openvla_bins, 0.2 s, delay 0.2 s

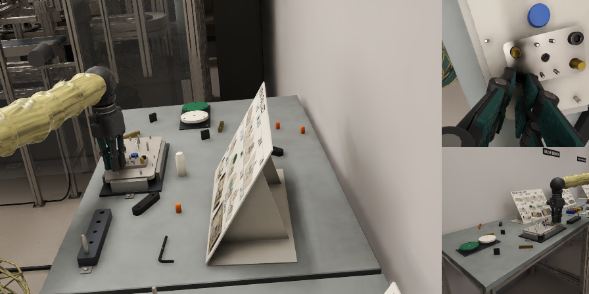R -296 41 1404, 9 90 42, 87 13 -47, 12. Base. Camera 672, -8 -90 -42

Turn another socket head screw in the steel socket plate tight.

125 126 133 135 196 160 0 128 128 128
